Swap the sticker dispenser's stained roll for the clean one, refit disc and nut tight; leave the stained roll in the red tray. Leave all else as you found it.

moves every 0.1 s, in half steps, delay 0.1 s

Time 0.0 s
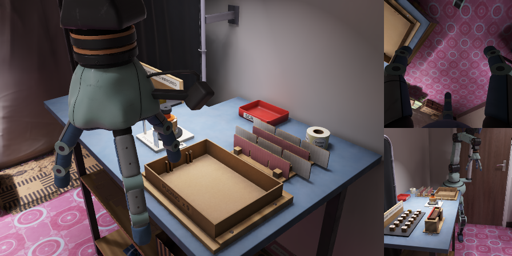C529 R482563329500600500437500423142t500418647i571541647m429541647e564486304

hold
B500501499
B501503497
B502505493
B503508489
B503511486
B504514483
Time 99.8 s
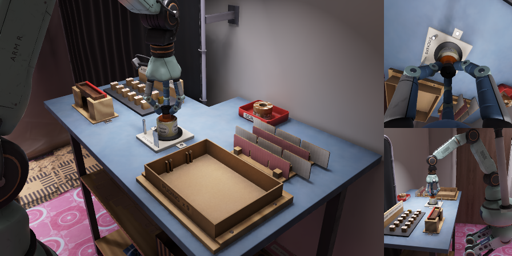C529 R482600461499600500591500542025t500480646i518510646m483510646e445494395

R499498502500610500500
R500498500498610499500
R500498500498610499500
R500498500500610500500
R500498500500610500500
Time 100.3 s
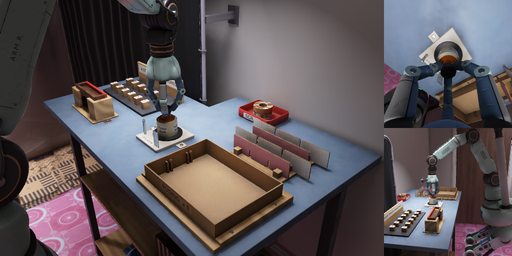C529 R481600461500600500582500443024t500480646i518510646m482510646e445494395

R502498501500612500500
R500498500500610500500
R500498500500608500500
R500498500498598499500t500517492i479489488m521487488
R500498500498552499500t500506498i492496497m508495497
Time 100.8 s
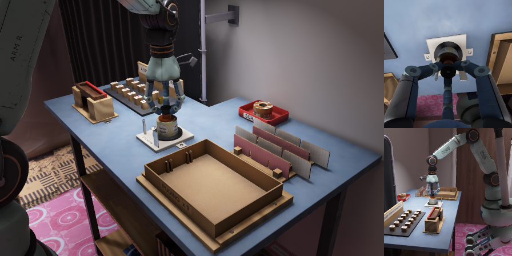C529 R481600461500600500484500401025t500480646i518510646m482510646e445494395

R500498500500498500500t500499500i501500500m499500500
R500498500500448500500t500497500i503501500m498501500
R500500500500414500500t500495499i504502499m496503499
R500500500500400500500t500495500i505503500m496504500
R501500498502396501500
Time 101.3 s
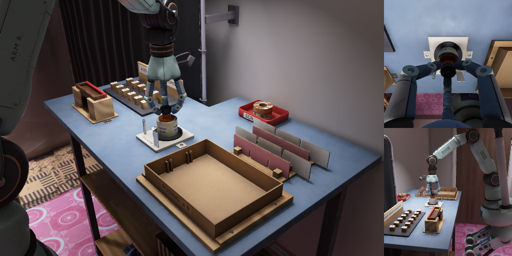C529 R482599461500600500524500403032t500476646i521512646m479511646e445494395

R500500500502398501500i502501501m498502500
R500500500500398500500
R500502500500396500500
R500502500500398500500
R500500500502396501500
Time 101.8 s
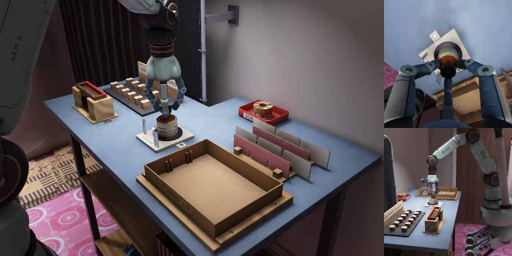C529 R482600461500600500594500466039t500473647i524514647m476514646e445494395

R500498500502398501500
R500500500500398500500
R500500500500396500500
R500500500500396500500
R500500500500398500500
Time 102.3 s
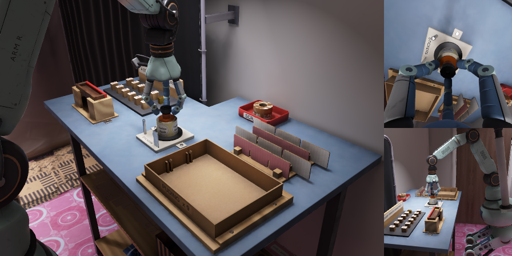C529 R482599461500600500575500567039t500473647i524514647m476514646e445494395

R500500500500398500500
R500500500502398501500
R500500500502396501500
R500500500500396500500
R500500500500396500500
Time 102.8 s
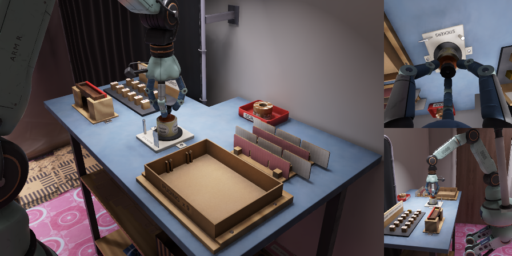C529 R482599461500600500496500600039t500473647i524514647m476514646e445494394

R500500500500398500500t500505500i496498500m504497500
R500500500501398498500
R500500500502406501500t500505500i495498500
R500500500500440500500t500505500i495497500m504498500
R500500500500480500500t500501500i499499500m501500500
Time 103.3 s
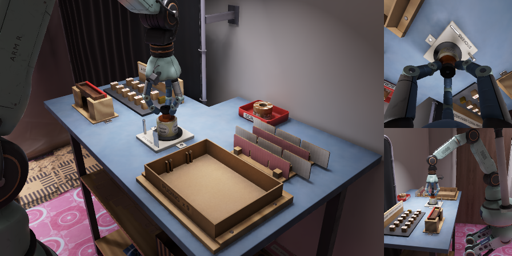C529 R482599461499600500419499558030t500477647i520512647m480511647e445494394

Rt500509496i489493494m512494494
Rt500517491i479488487m522488487
R500500500500508500500t500518491i479488487m522488487
R500498500500546500500t500515493i482490490m519489490
R500498500500588500500i482490490m518489490
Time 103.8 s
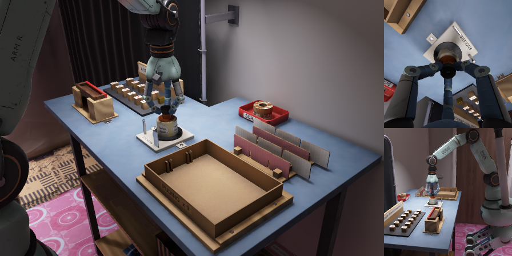C529 R482600461500600500421500561025t500480646i518510645m482511645e445494395

R500498500500606500500
R500498500498610499500t500517492i479488488m520487488
R500498500498610499500t500519490i476487486m523485486
R500498500500610500500t500521488i474486483m525484483
R500498500500610500500
